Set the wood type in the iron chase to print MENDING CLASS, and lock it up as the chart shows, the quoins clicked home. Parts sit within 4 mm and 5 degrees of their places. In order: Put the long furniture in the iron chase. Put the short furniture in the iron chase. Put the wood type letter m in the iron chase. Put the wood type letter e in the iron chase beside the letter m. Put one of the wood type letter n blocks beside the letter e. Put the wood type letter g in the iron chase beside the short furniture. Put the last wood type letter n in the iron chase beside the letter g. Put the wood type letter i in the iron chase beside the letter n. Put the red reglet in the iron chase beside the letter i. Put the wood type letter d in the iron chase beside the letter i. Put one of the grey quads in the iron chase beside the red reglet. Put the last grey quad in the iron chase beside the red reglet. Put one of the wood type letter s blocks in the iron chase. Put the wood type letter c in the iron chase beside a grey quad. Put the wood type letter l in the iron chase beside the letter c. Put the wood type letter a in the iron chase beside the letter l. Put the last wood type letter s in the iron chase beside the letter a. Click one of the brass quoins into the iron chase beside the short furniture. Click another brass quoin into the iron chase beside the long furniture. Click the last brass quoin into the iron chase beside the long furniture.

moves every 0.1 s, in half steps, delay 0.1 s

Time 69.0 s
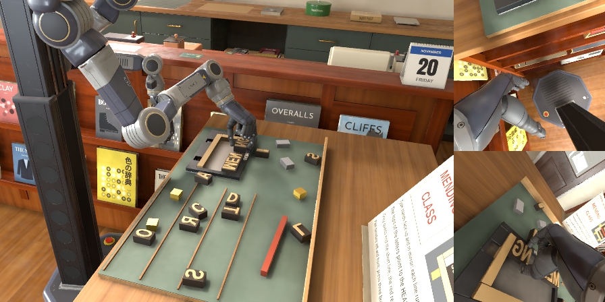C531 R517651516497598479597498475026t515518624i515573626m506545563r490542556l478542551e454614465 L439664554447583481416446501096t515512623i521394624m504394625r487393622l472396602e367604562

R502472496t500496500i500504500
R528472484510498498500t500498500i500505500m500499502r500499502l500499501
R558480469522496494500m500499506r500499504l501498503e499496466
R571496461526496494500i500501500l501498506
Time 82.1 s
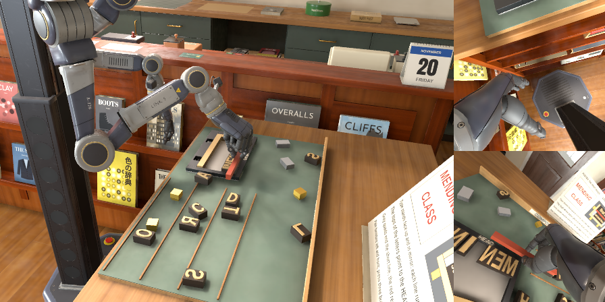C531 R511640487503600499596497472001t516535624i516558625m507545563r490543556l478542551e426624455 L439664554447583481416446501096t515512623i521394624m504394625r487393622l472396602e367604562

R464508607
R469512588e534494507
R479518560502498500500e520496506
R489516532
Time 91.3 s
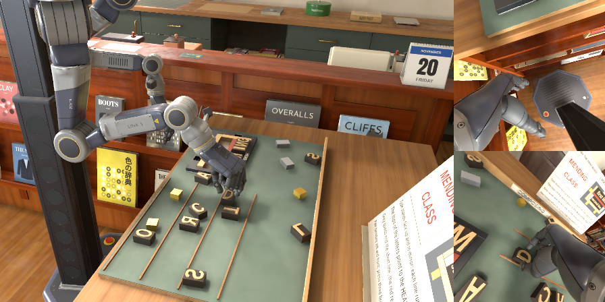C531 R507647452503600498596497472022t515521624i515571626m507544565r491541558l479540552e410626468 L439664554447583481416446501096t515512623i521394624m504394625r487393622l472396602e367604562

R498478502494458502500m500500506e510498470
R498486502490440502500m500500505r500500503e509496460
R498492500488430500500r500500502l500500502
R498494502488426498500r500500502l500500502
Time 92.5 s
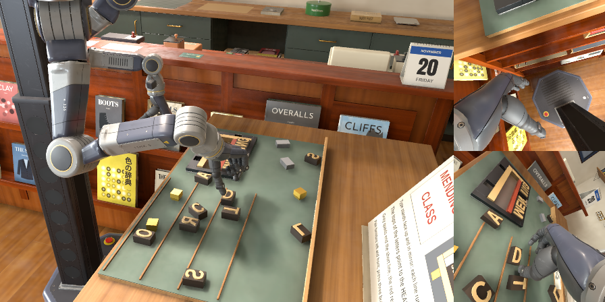C531 R507645452524597493538498592032t515514624i515579625m507543574r490540566l479539559e417620439 L439664554447583481416446501096t515512623i521394624m504394625r487393622l472396602e367604562

R498514502500486498500
hold
R498498502500500500500
hold
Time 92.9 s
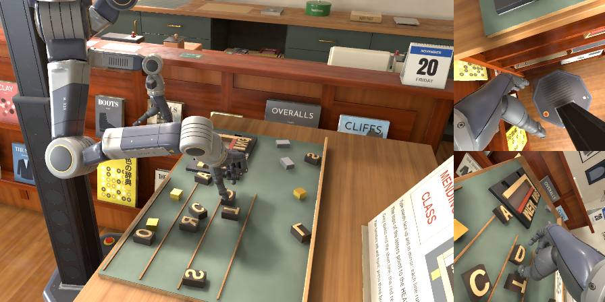C531 R507648452526596495529497596032t515514624i515579625m507543574r490540566l479539559e418619439 L439664554447583481416446501096t515512623i521394624m504394625r487393622l472396602e367604562

R498500502
R496506502500496500500
R494512502500494500500
R494514502
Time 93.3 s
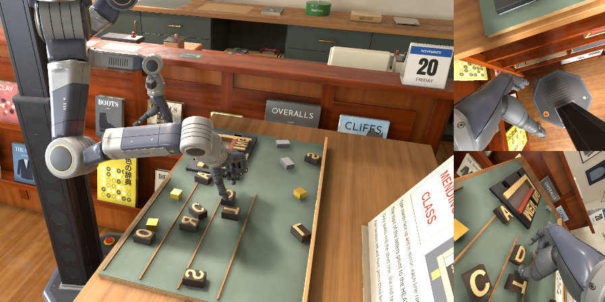C531 R507649452526597495528497596032t515514624i515579625m507543574r490540566l479539559e418619439 L439664554447583481416446501096t515512623i521394624m504394625r487393622l472396602e367604562

R496514502
R498512502
R500510502
hold
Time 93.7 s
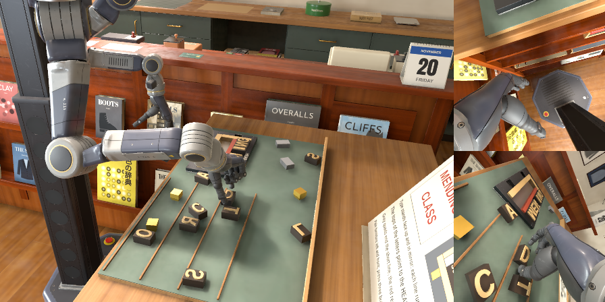C531 R507652452526597496527497596032t515514624i515579625m507543574r490540566l479539559e417620440 L439664554447583481416446501096t515512623i521394624m504394625r487393622l472396602e367604562

R498500500
hold
hold
Rt500504500i500496500
Rt500505500
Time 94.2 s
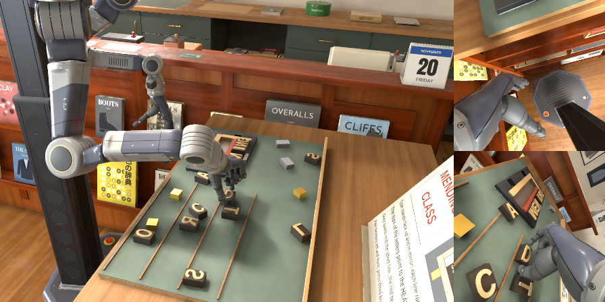C531 R507652452526597496527497596032t515514624i515579625m507543574r490540566l479539559e417620440 L439664554447583481416446501096t515512623i521394624m504394625r487393622l472396602e367604562

Rt500505500i500495500
Rt500505500i500496500
Rt500504500i500496500
Rt500500499i500501500
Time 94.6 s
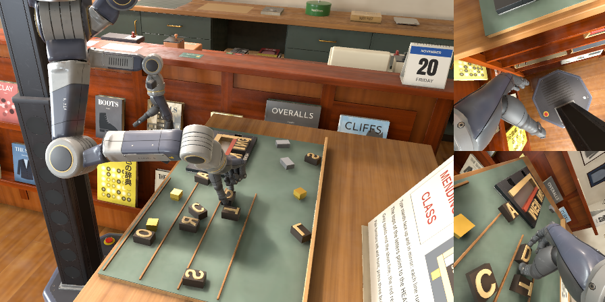C531 R507652452526597496527497596024t515519625i515574625m507543574r490540566l479539559e417620440 L439664554447583481416446501096t515512623i521394624m504394625r487393622l472396602e367604562

R498500502t500504499i500496500
Rt501509499i501492499m500500497r500500498l500500498
R498498502t501511498i501489498r500500497l501500497
R498490502m500500497
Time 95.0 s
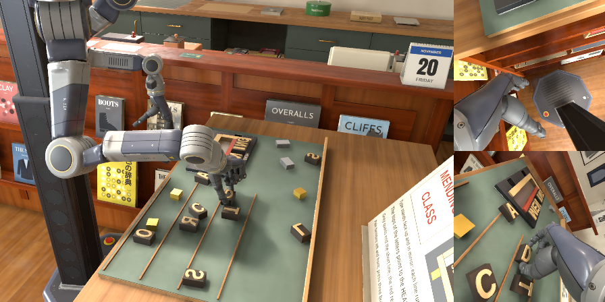C531 R507652452526597496527497596023t515521624i515573625m507544572r490540564l479539558e417620440 L439664554447583481416446501096t515512623i521394624m504394625r487393622l472396602e367604562

R498480502t500512498i501488498m500500497r500500497l501501497
R498470500m500500497r500500497
R498462504500498500500m500500497l500500498
R500462514500490500500m500500497r500500497l500500498
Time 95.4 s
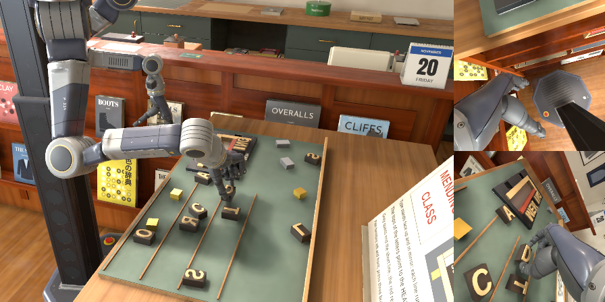C531 R507646453526597496526497596022t515521624i515573625m507544568r490540561l479540555e418619438 L439664554447583481416446501096t515512623i521394624m504394625r487393622l472396602e367604562

R502468526500478500500
R505478550500456500500t501511498m500500497r500501497l500501498
R507486570500438500500
R509490582500428500500e580458469
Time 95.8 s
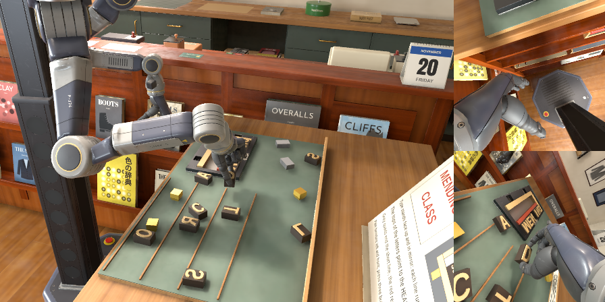C531 R508641463526597504495497600023t515521624i515573625m507544565r491540558l479540552e428614432 L439664554447583481416446501096t515512623i521394624m504394625r487393622l472396602e367604562

R509492586500426500500m500501498r499501499l500501499
R509494586500426500500
R509496586500426500500
R511500588500426500500r500502499l500501499
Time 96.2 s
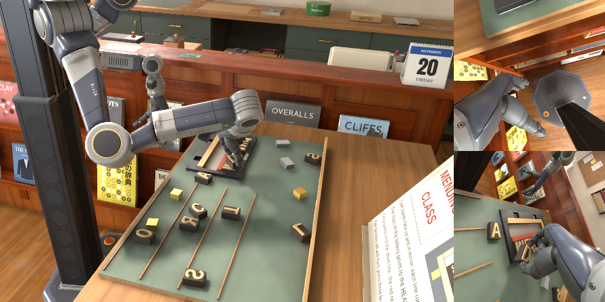C531 R510640482519597517442498581023t515521624i515573625m507545563r490541557l478541552e449604431 L439664554447583481416446501096t515512623i521394624m504394625r487393622l472396602e367604562

R511502588502426500500
R509506586502428498500
R509508580500432498500
R507514558500450500500
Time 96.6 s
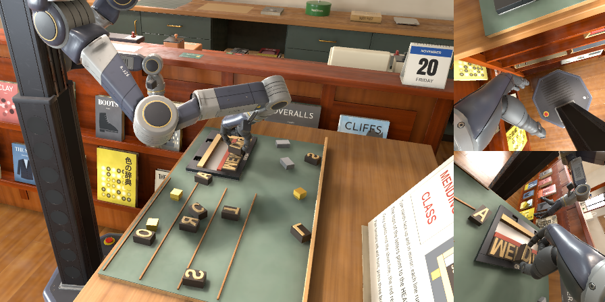C531 R513642501508597525408497538023t515521624i515573625m507545563r490543556l478542551e470594446 L439664554447583481416446501096t515512623i521394624m504394625r487393622l472396602e366603562

R503518536500470500500
R498514516500486498500e516488520
R498504504
hold
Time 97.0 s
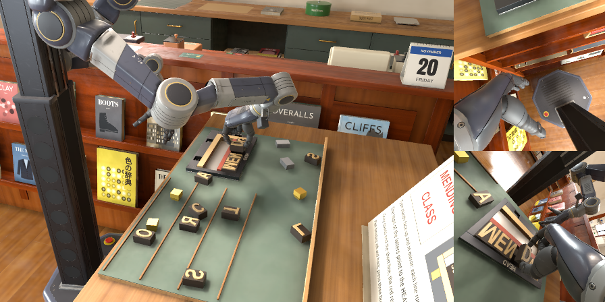C531 R513645506504597526403498525023t515521624i515573625m507545563r490543556l478542551e474591452 L439664554447583481416446501096t515512623i521394624m504394625r487393622l472396602e366604562

hold
R498502498500500502500
R500504494502500504500
R500506496
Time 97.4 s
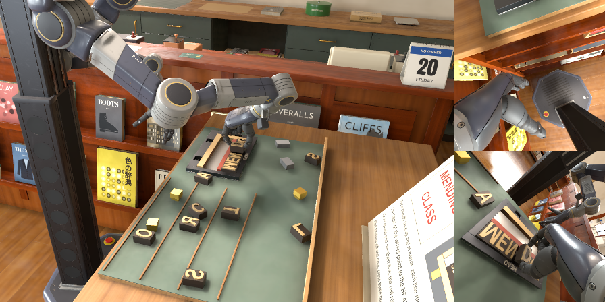C531 R514645505503596526403496525023t515521624i515573625m507545563r490543556l478542551e474591452 L439664554447583481416446501096t515512623i521394624m504394625r487393622l472396602e366604562

R498510498
R496514500
R498516500
R498514500
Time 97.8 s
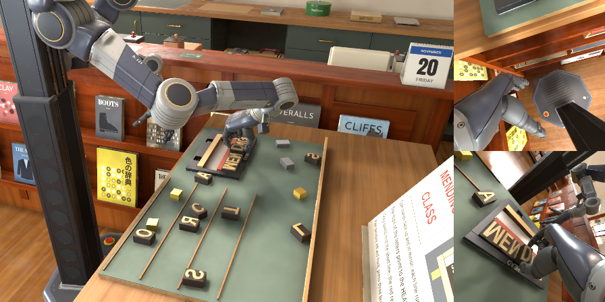C531 R513648505502596527403496525023t515521624i515573625m507545563r490543556l478542551e474591453 L439664554447583481416446501096t515512623i521394624m504394625r487393622l472396602e366604562

R498510502
R498508502
R498506502
hold
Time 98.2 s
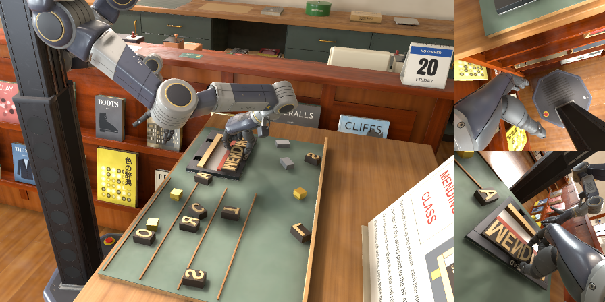C531 R514649505503596527403496525023t515521624i515573625m507545563r490543556l478542551e474592453 L439664554447583481416446501096t515512623i521394624m504394625r487393622l472396602e366604562

hold
R498492500
R498480498
R500472498
R498468498
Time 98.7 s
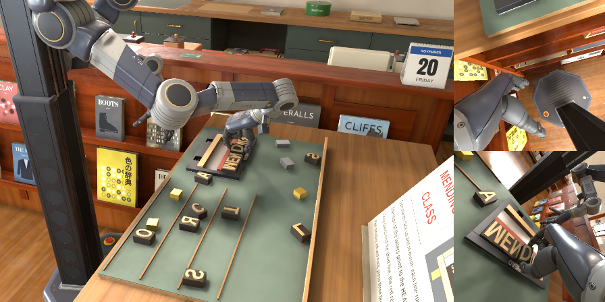C531 R514646505503596527403496525023t515521624i515573625m507545563r490543556l478542551e474591452 L439664554447583481416446501096t515512623i521394624m504394625r487393622l472396602e366604562

R496470484
R497474466
R497482434
R497488406e481486438
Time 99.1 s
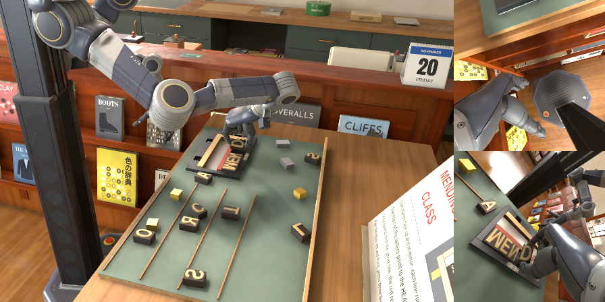C531 R513641496503596527403496525023t515521624i515573625m507545563r490543556l478542551e472590446 L439664554447583481416446501096t515512623i521394624m504394625r487393622l472396602e366604562

R494494390e483468426
R494498386e481464430
R494502390e481468442
R494506398e483472454
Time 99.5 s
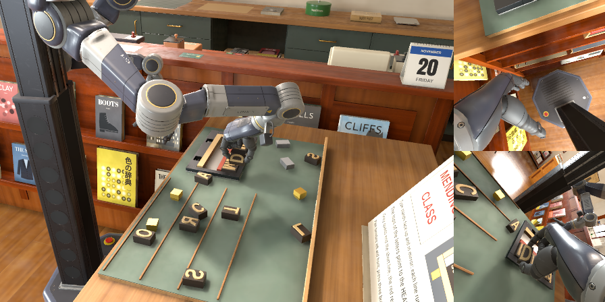C531 R512640472503596527403496525023t515521624i515573625m507545563r490543556l478542551e468584431 L439664554447583481416446501096t515512623i521394624m504394625r487393622l472396602e366604562

R495514424500500500500
R497520456
R498530482
R498534496
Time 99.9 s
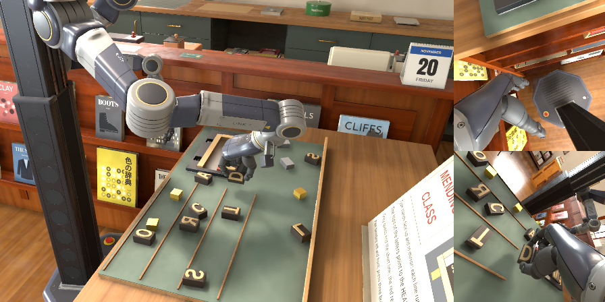C531 R512645460503596528403496525023t515521624i515573625m507545563r490543556l478542551e466583428 L439664554447583481416446501096t515512623i521394624m504394625r487393622l472396602e366604562

R498532502
R498526502
R496516502
R498508502
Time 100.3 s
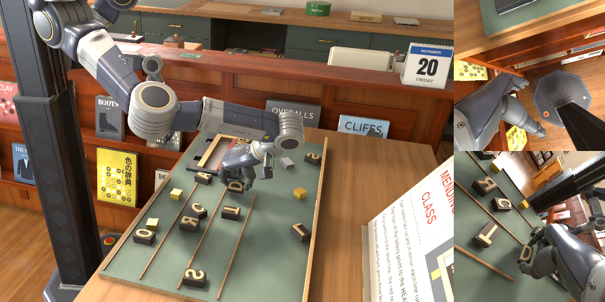C531 R512651460503596527403496525023t515521624i515573625m507545563r490543556l478542551e466585430 L439664554447583481416446501096t515512623i521394624m504394625r487393622l472396602e366604562

R500504506
R500502510
R500502512
R502502512
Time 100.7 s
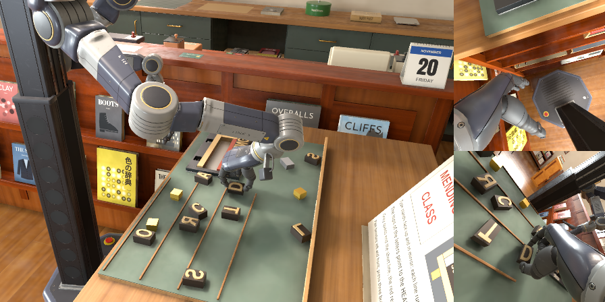C531 R512652461503596527403496525023t515521624i515573625m507545563r490543556l478542551e467586431 L439664554447583481416446501096t515512623i521394624m504394625r487393622l472396602e366604562

R500502508
R500502506
hold
R498500502
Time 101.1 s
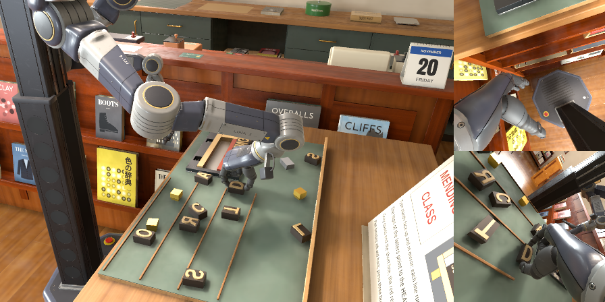C531 R513653463503596527403496525023t515521624i515573625m507545563r490543556l478542551e467586432 L439664554447583481416446501096t515512623i521394624m504394625r487393622l472396602e366604562

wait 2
Rt501506499i501494499
R498502500t501500500i500499500
Rt500498500i500502500
R498496502t500497500i500503500
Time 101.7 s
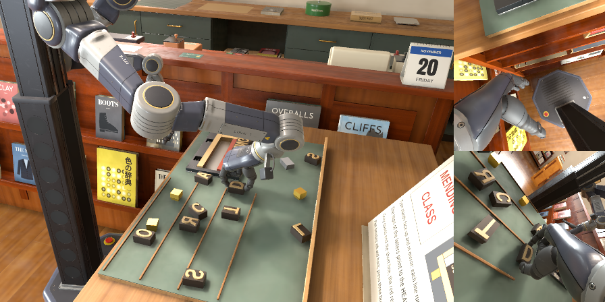C531 R513653462503596527403496525025t515519624i515574625m507545563r490543556l478542551e467586432 L439664554447583481416446501096t515512623i521394624m504394625r487393622l472396602e366604562

R498478502t500496500i500504500
R498460500500502500500t500496500i500504500m500499503r500499502l500499501
R498462502500510500500m500500506r500497503l501497503e494486480
R496472502498524500500t500498500m500498507r500498506l500499504
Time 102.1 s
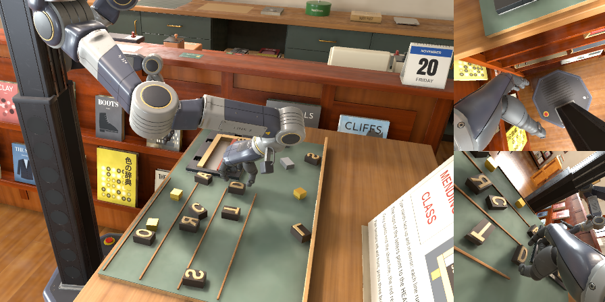C531 R513647463504596527404496528031t515515624i515579625m507544566r490541558l478541552e466584429 L439664554447583481416446501096t515512623i521394624m504394625r487393622l472396602e366604562

R496482502496544502500m500500506r500499504l501498504
R496488504496564502500m500500505r500500503l500499506
R496490504496574504500r500500502
R496490502496578504500m499500503r500500502e433530467
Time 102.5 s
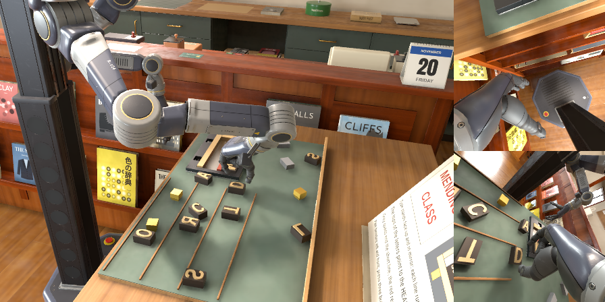C531 R513644463512597520426496567032t515515624i515579625m507544573r490540562l478539558e456589422 L439664554447583481416446501096t515512623i521394624m504394625r487393622l472396602e366604562

R496492504496578504500r500500502e432530471
R496494504496578506500r500500502e430534479
R498494504498578506500r500500502
R498494504498578506500r500500502l501500500
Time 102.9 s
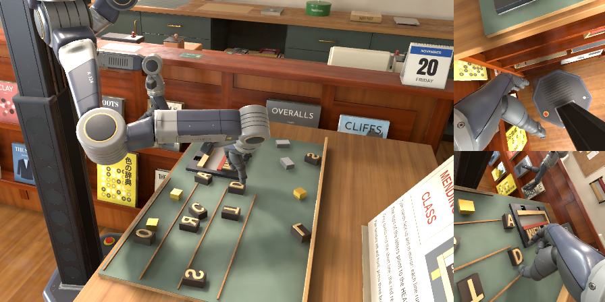C531 R513643463516598508476496597032t515514624i515579625m506543574r490540565l478539559e441596417 L439664554447583481416446501096t515512623i521394624m504394625r487393622l472396602e367604562

R498496506500578506500
R498498504500578506500e438532505
R498498504502578508500
R498498504502578506500
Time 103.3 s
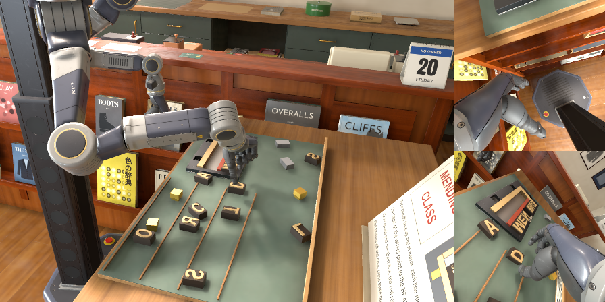C531 R513643463513599499535496593032t515514624i515579625m506543574r490540566l479539559e427604419 L439664554447583481416446501096t515512623i521394624m504394625r487393622l472396602e367604562

R500500504502578506500
R500502504504578506500
R498502504506578504500
R498504502506578504500
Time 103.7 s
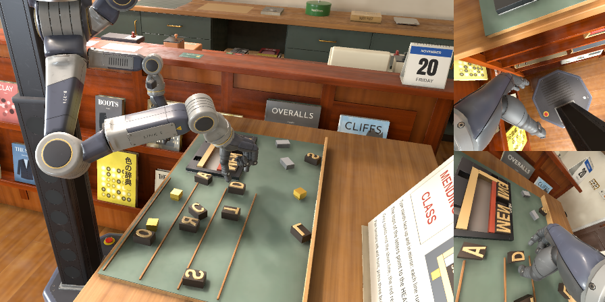C531 R513643463507600496582496557032t515514624i515579625m506543574r490540566l479539559e418613428 L439664554447583481416446501096t515512623i521394624m504394625r487393622l472396602e367604562

R500504500504578504500
R500506500504578502500
R498508502506576502500e493532570
R498510502506570502500e501522560
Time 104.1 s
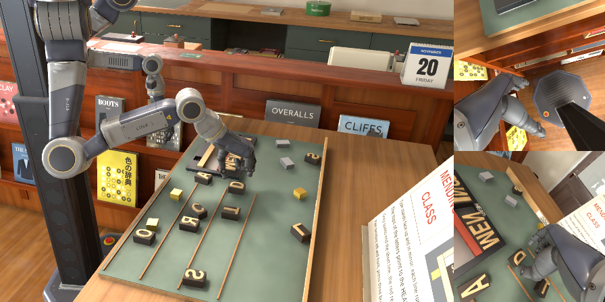C531 R513644463504600498600497502032t515514624i515579625m506543574r490540566l479539559e414621443 L439664554447583481416446501096t515512623i521394624m504394625r487393622l472396602e367604562

R498514500502552500500e501514546
R496518500500532500500
R498512500500516500500
R498504500
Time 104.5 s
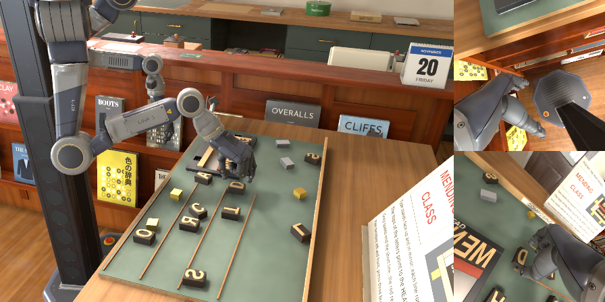C531 R513647463503600499596496474032t515514624i515579625m506543574r490540566l479539559e414624451 L439664554447583481416446501096t515512623i521394624m504394625r487393622l472396602e367604562

hold
hold
R498512502500498502500
R500522502
R500522500500498502500
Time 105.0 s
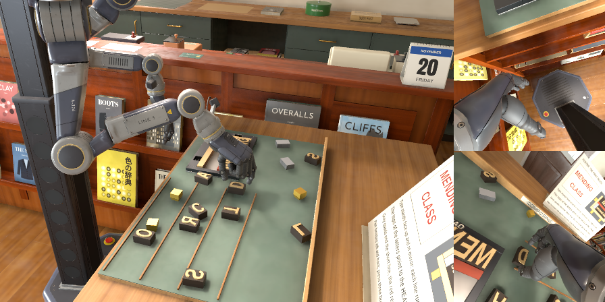C531 R513649463502600499597498474032t515514624i515579625m506543574r490540566l479539559e414624452 L439664554447583481416446501096t515512623i521394624m504394625r487393622l472396602e367604562

R498516500
R498508502
hold
hold
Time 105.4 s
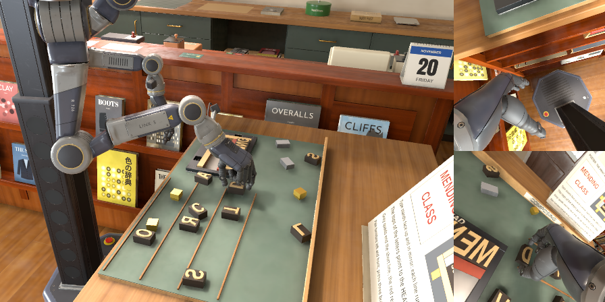C531 R513652463502600499597498475032t515514624i515579625m506543574r490540566l479539559e413624452 L439664554447583481416446501096t515512623i521394624m504394625r487393622l472396602e367604562

Rt500504500i500496500
Rt500505500i500495500
R498500500t500505500i500495500
Rt500504500i500495500
Rt500504500i500495500
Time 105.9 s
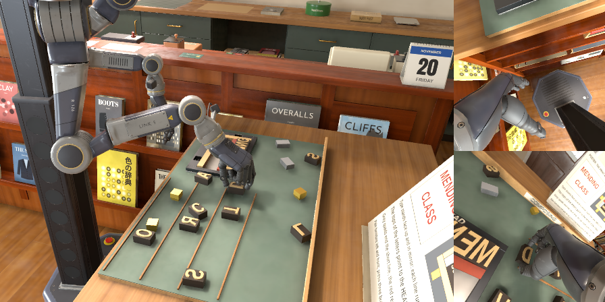C531 R513652463502600499597498475025t515519624i515575626m506543574r490540566l479539559e413624453 L439664554447583481416446501096t515512623i521394624m504394625r487393622l472396602e367604562

Rt500501500i500499500
Rt500503499i500496499m500500499
Rt501508498i501491498m501500497r500500497l500501498
R498498502t501511498i501488498l501500497
R498490502m500500497r500500497
R498480502t500511498i501489498m500500497r500500497l501500497
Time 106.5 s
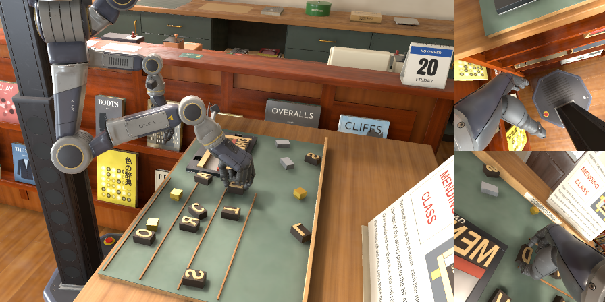C531 R513652463502600499597498475023t515520624i515572625m507543571r490540563l479539557e413624452 L439664554447583481416446501096t515512623i521394624m504394625r487393622l472396602e367604562

R500468500m500500497r500500497
R500462502m500500497l500500498
R498466514t501511498m500500497r500500497l500500498
R499472534
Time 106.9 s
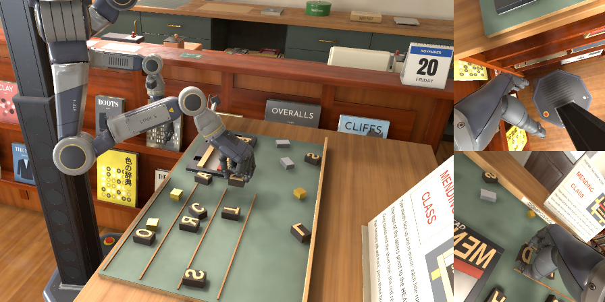C531 R513645464502600499597498475023t515520624i515572625m506543567r490540560l479539554e417623448 L439664554447583481416446501096t515512623i521394624m504394625r487393622l472396602e367604562

R499480564m500500497r500501497l500501498e536494487
R501486590e550492491
R502492604e560490501
R500498608m500501498r499501499l500501499e568488509
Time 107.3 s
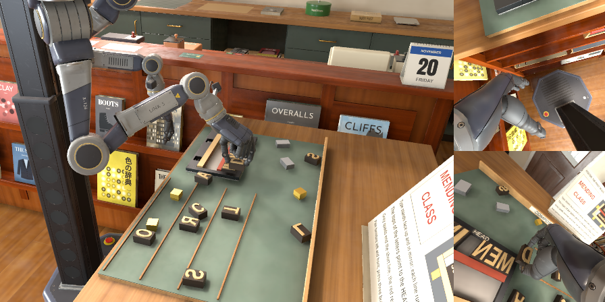C531 R513642482502600499597498475023t515520624i515572625m506543565r491541557l479540552e427621447 L439664554447583481416446501096t515512623i521394624m504394625r487393622l472396602e367604562

R500502608e572486515
R500504600e568486523
R499512574m500501499r500501499l500501499e544490523
R499516546e522496518
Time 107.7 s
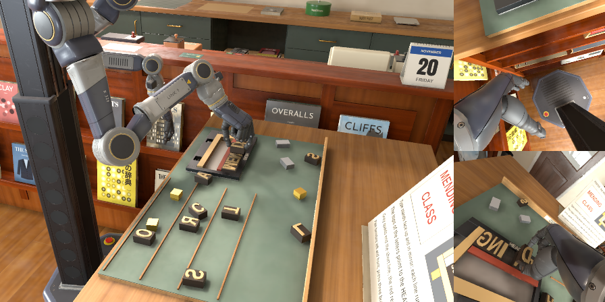C531 R514643503502600499597498475023t515520624i515572625m506545563r490542557l478541552e441618451 L439664554447583481416446501096t515512623i521394624m504394625r487393622l472396602e367604562

R498510520e508498508
hold
hold
hold
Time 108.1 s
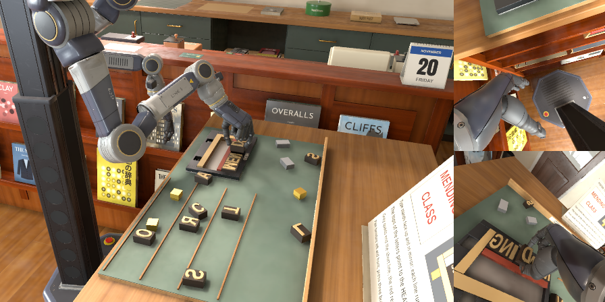C531 R514645505502600499597498475024t515520624i515572625m506545563r490542556l478542551e442618452 L439664554447583481416446501096t515512623i521394624m504394625r487393622l472396602e367604562

R496502500500502498500
R496504498
R496506498
R498510500
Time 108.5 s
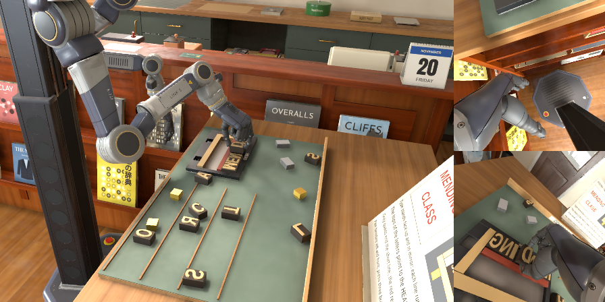C531 R513646505503600499597497474024t515520624i515572625m506545563r490542556l478542551e441619452 L439664554447583481416446501096t515512623i521394624m504394625r487393622l472396602e367604562

R498514500
R498514500
R498512500
R498508500
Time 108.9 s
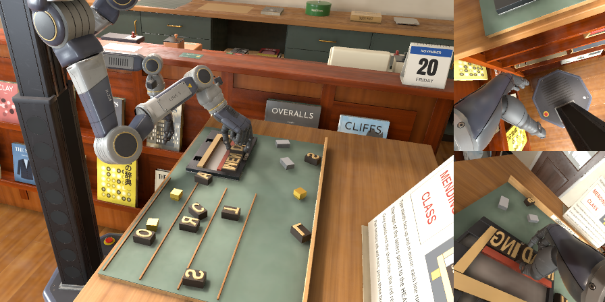C531 R513649505502600499597497474024t515520624i515572625m506545563r490542556l478542551e439619453 L439664554447583481416446501096t515512623i521394624m504394625r487393622l472396602e367604562

R498504500
R498502500
hold
hold
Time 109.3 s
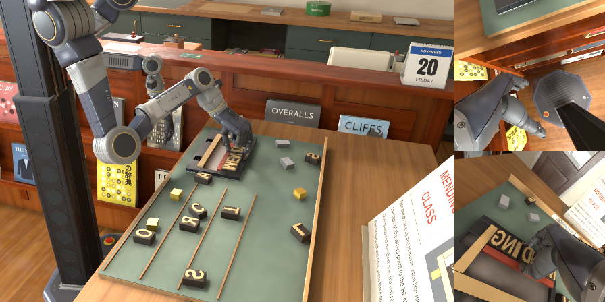C531 R513650505502600499597497474024t515520624i515572625m506545563r490542556l478542551e439620453 L439664554447583481416446501096t515512623i521394624m504394625r487393622l472396602e367604562

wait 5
R498500498t501506499i501494499
Rt501500500i500499500
R496500500t500498500i500502500
Rt500497500i500503500
R498490500t499496500i500504500
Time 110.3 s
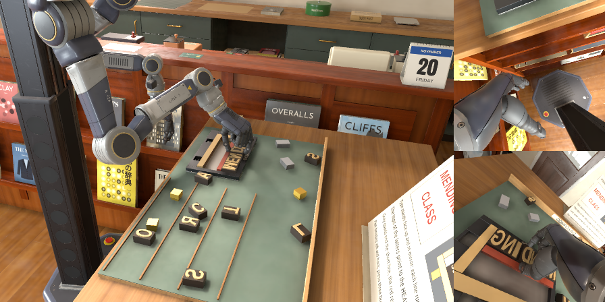C531 R513650505503600499597497474026t516519624i515574625m506545563r490542556l478542551e438620453 L439664554447583481416446501096t515512623i521394624m504394625r487393622l472396602e367604562

R500480500
R516474496500492500500m500499504r500499502l500499501
R540476491500480500500i500501500m500499506r500498506l501498505
R578486485500462500500i500501500l500499504e545468465
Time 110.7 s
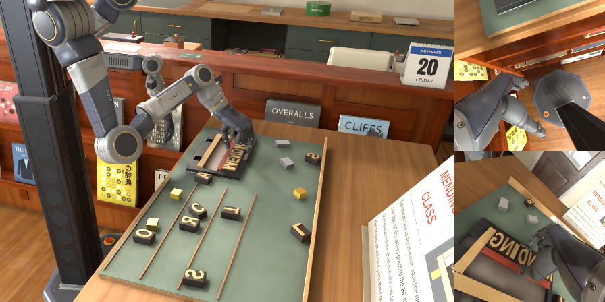C531 R516646504502600499598497478031t515515624i515577625m506545564r490541557l478541552e442618451 L439664554447583481416446501096t515512623i521394624m504394625r487393622l472396602e367604562

R608494478500446500500m500500506l501498506e559452455
R624498472500440500500m500500505r500500502e565442459
R622502474502440498500m500499505r500500502e568438471
R590506481502454498500r500500502l500500502
